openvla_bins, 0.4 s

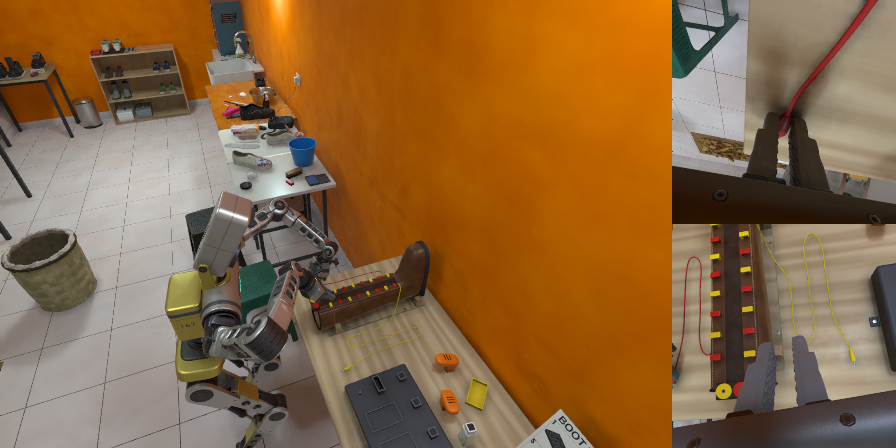R -22 245 1293, 57 45 69, 44 54 -72, 16. L -120 277 1713, -46 80 40, 35 57 -74, 11. Base. Camera 1286, -1 -79 -61

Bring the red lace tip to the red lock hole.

128 128 128 128 128 128 37 134 105 114 135 139 114 1 128 128 128
